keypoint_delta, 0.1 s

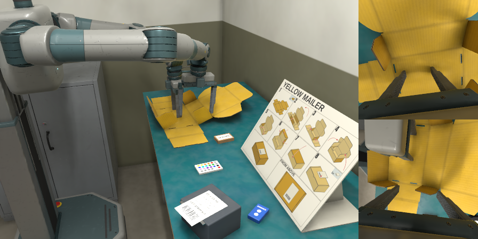R 48 538 1186, -8 100 -2, 97 8 23, 128. L -40 597 1325, 0 100 0, 24 0 -97, 84. Base. Camera 612, -2 44 90, 100 5 0

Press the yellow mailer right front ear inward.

R473481495490492496489505496 L499511501501500495499501504 B500500500
